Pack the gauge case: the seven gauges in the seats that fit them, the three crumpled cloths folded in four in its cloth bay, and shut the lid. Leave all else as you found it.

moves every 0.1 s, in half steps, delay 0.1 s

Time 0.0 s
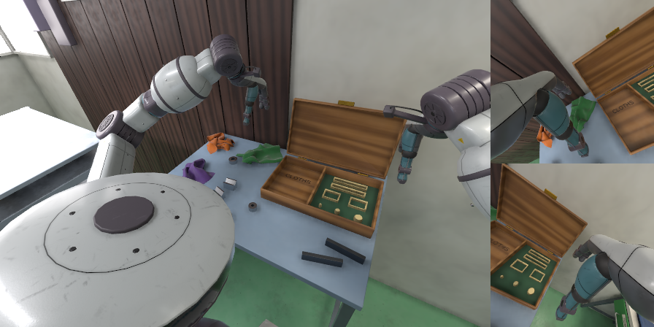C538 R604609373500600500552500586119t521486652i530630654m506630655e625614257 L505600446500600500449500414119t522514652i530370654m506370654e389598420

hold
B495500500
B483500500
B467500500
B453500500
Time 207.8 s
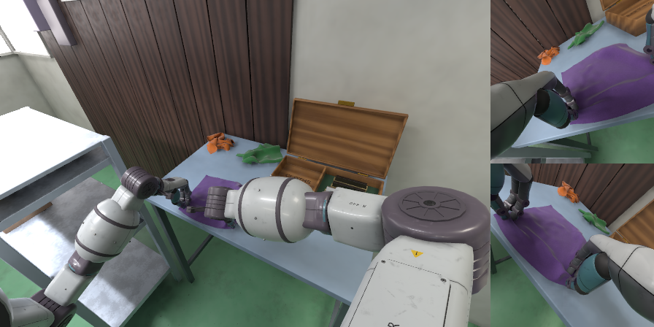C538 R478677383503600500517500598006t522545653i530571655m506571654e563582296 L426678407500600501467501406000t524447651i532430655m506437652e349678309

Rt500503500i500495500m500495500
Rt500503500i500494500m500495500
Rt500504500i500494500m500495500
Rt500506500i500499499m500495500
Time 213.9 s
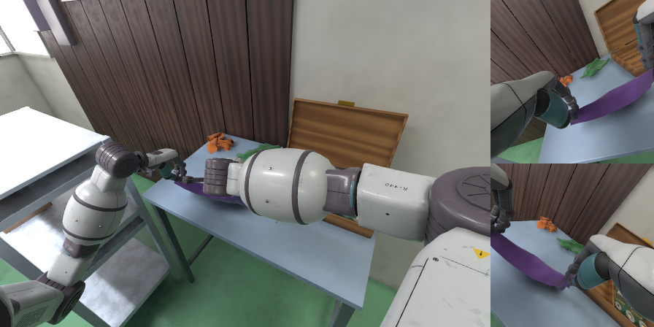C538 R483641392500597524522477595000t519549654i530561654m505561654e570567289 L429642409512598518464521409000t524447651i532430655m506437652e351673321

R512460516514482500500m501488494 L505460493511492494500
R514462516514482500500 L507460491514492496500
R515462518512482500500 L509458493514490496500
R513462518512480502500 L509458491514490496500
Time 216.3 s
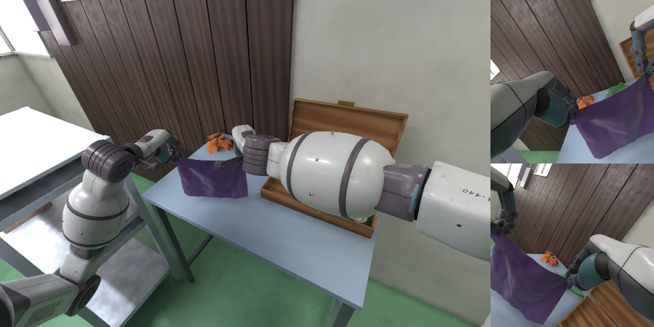C538 R490617404487587547489452587000t519550654i530561654m507561655e581563275 L434617406515588546484548414000t524446651i532430655m506437652e360673325

hold
hold
hold
hold
hold
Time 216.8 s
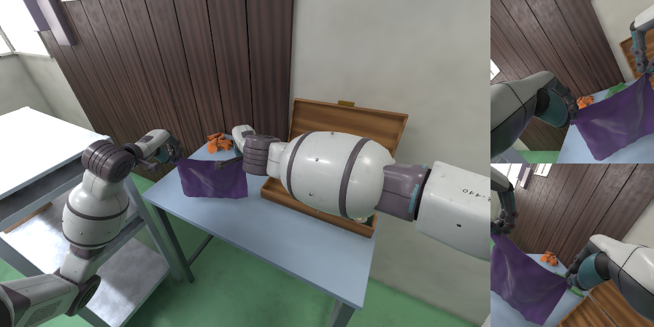C538 R490617404487587547489452587000t519550654i530561654m507561655e581563275 L434617406515588546484548414000t524446651i532430655m506437652e360673325

hold
R501504508498500500500e497490505 L499506508498500500500
R502510518496500501500e490488514 L500512516496500501500
R502518528494500499500e483488523 L500518528494498501500
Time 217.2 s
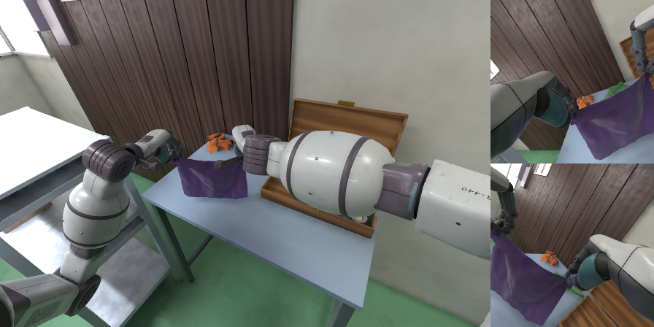C538 R490618406487588546489453588000t519550654i530561654m507561655e580562276 L434618407515588545484547413000t524446651i532430655m506437652e361674326

R501522536494502499500e478490529 L501522534494498501500
R501524538492502499500e476494532 L499524538492498501500
R501526538492502499500e474492532 L499526538492498501500
R501524538492502499500 L499524538492498499500
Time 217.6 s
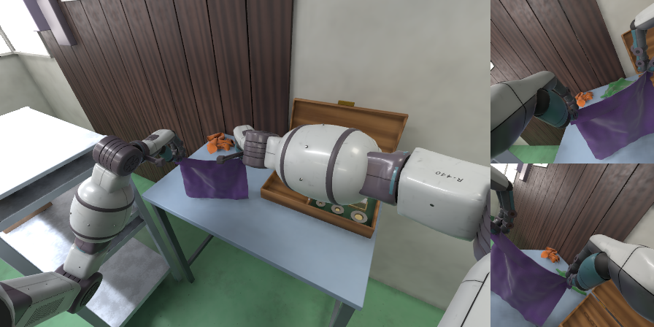C538 R491624413488591541490458590000t519550654i530561654m507561655e575560282 L434623415513591540485542410000t524446651i532430655m506437652e362673328

R499524536492502499500 L501526536492498499500
R501528534492502499500 L501528536492498501500
R501526534494502499500 L501528536492500501500
R503530534492502499500 L501528534494500501500
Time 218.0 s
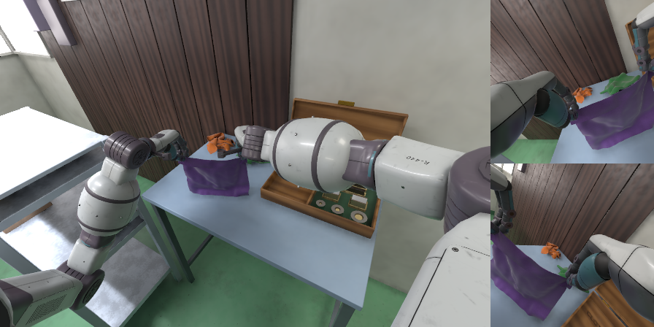C538 R491628420489593536490463592000t519550654i530561654m507561655e570558287 L434628421512593535486537408000t524446651i532430655m506437652e363672329

R501530534492502499500 L500530532494498501500
R501528534492502499500 L500530532492498501500
R500530532494502499500 L500530532492498501500
R500530532494502499500 L502530532492498501500
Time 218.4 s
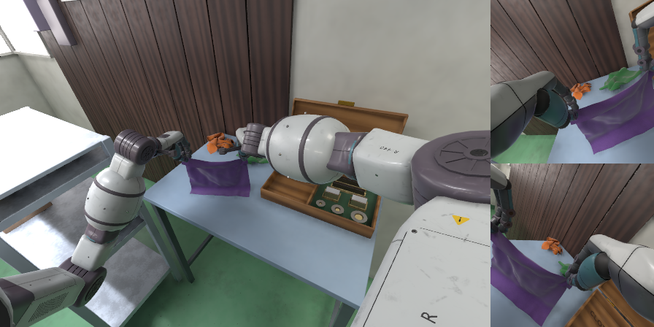C538 R491635426490595531491469595000t519550654i530561654m507561655e564558294 L434635428511595530486531406000t524446651i532430655m506437652e364671330

R500532532492502499500 L502532532492498501500
R503530534492502499500 L501530534494498501500
R501530534492500499500 L501530534494500499500
R500532532492500499500e460498532 L500532532492500499500
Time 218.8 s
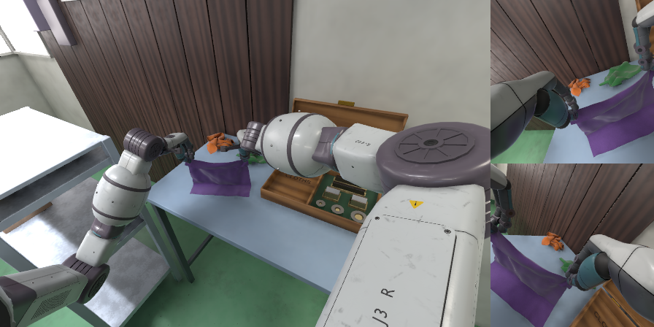C538 R491641433491596525492474596000t519550654i530561654m507561655e557558300 L434641434510596525487526404000t524446651i532430655m506437652e366670332

R500530532494502499500e460500532 L500532532492498501500
R500530532494502499500e462512532 L500530532492498501500
R501530534492502499500m500488493e467528527 L503530534492498501500
R503528534492502499500e473548526 L503530534494498501500
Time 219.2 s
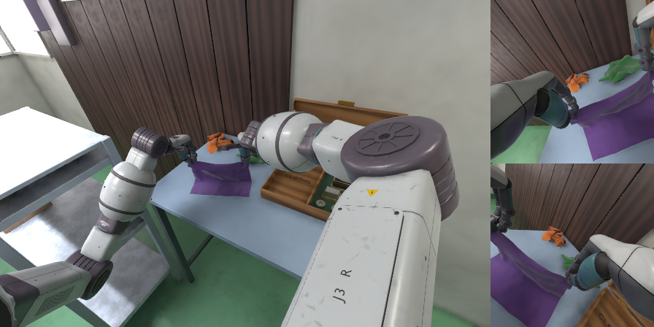C538 R491648439491598520493480598000t519550654i530561654m507561655e549559307 L434648441510598519488520403000t524446651i532430655m506437652e368670334

R500534530492502499500 L502532530494498501500
R502526526494502499500 L502524526494500501500
R499514520 L501516518496500501500
R501510510 L497510508
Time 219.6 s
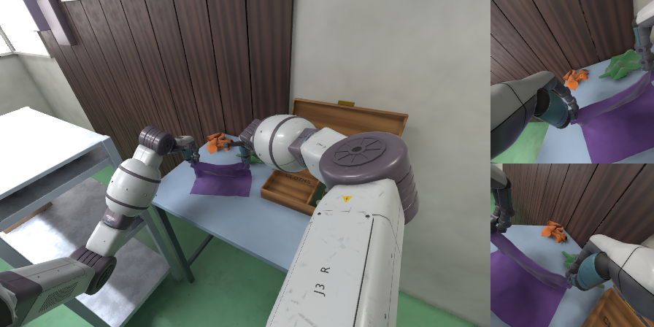C538 R491654446491599514494485599000t519550654i530561654m508561655e543568312 L435654447509599514489514402000t524446651i532430655m506437652e371668337

R500504502500500500500
hold
L502500500
hold
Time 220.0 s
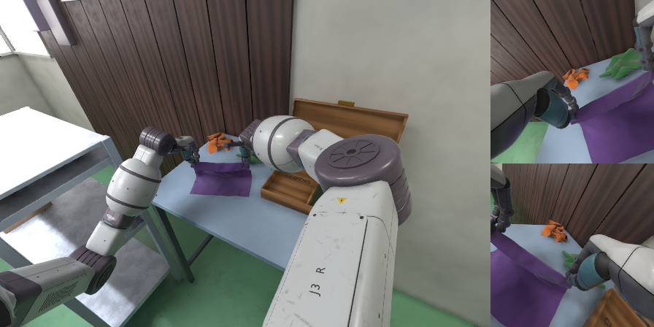C538 R491654446491599514494485599000t519550654i530561654m508561655e542569312 L434654447509599514489515402000t524446651i532430655m506437652e370668337

hold
hold
R500500500
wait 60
R501502494500504500500 L499502496498500500500
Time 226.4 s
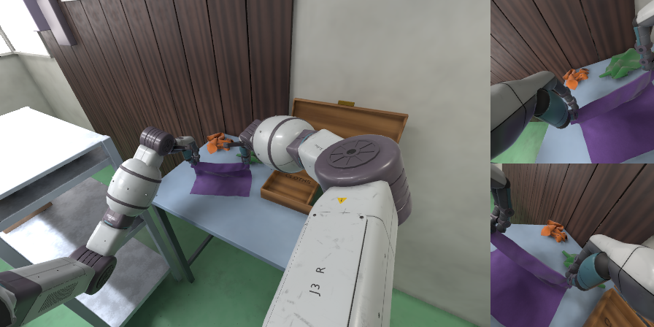C538 R491654446491599514494485599000t519550654i530561654m508561655e542569312 L435654447509599514489515402000t524446651i532430655m506437652e371668337

R502504486498506498500 L501506490496502501500
R501508478498508498500 L504510483496504501500
R502510471496510499500 L503514479496506503500
R502512467496510499500 L503516477496506503500
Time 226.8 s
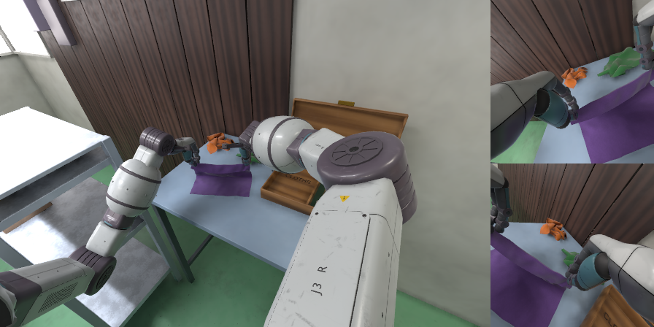C538 R492655443493599513498486599000t519550654i530561654m508561655e544566311 L435656445509599512487513402000t524446651i532430655m506437652e370669336

R502510467496510499500 L501516478496504503500
R500514470496510499500 L501518480496502503500
R500516470496510499500 L501520482494502503500
R498520472496508499500 L499522482
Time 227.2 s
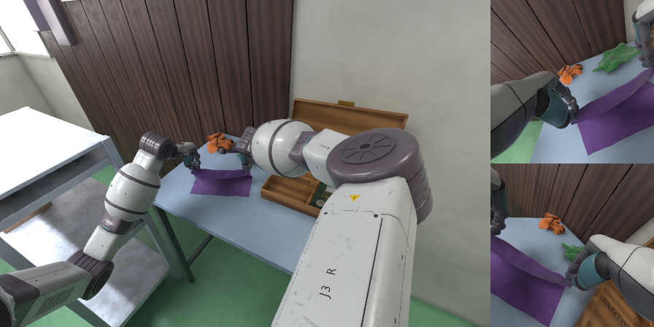C538 R492657437494599512505489599000t519550654i530561654m508561655e546565310 L435659441507599509484510402000t524446651i532430655m506437652e369670334

R498522474496506499500 L498522482496500503500
R496524474494506499500 L498522482496500503500
R496524474494506497500 L498520482496500503500
R497524476495504497500e508518497 L498522484496500503500
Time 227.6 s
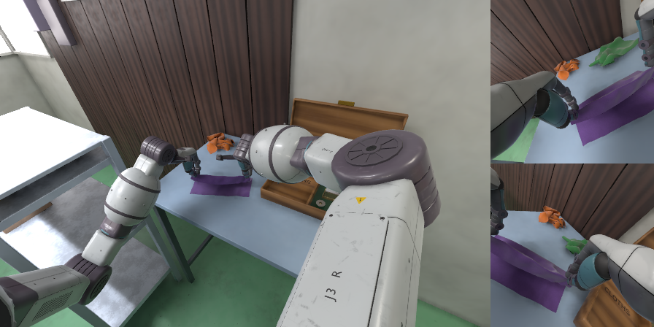C538 R492662431495599509509491599000t519550654i530561654m508561655e547565309 L435663437505600507483507402000t524446651i532430655m506437652e367672331

R497526478495504497500e513534494 L498524486496500503500
R497528480494504499500e508532497 L499526490494498503500
R498530484494504497500 L499526492495498505500
R497528490494504497500 L499526496495498505500
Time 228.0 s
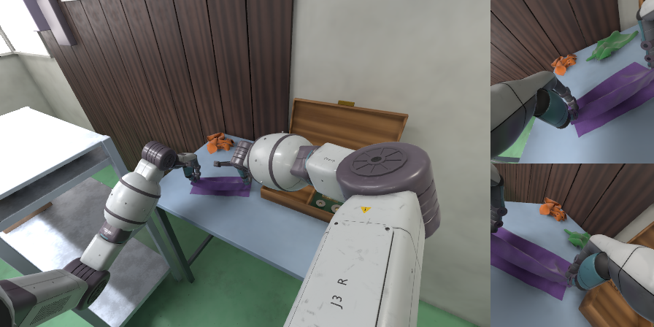C538 R491668426497600505513495599000t519550654i530561654m508561655e549570308 L434669434503600503484504401000t524446651i532430655m506437652e367673329

R495534491492504497500 L499530496495500505500
R497528494494504497500 L499524496497500505500
R500518498495502497500 L500516498
R500510498 L502508498498500502500
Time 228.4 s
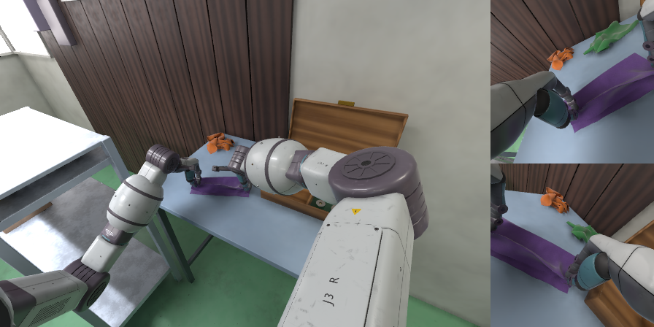C538 R491674424500600501515499599000t519550654i530561654m508561655e546573310 L434674433500600500484500401000t524446651i532430655m506437652e367674328

hold
hold
hold
hold
R500504498 L498504500
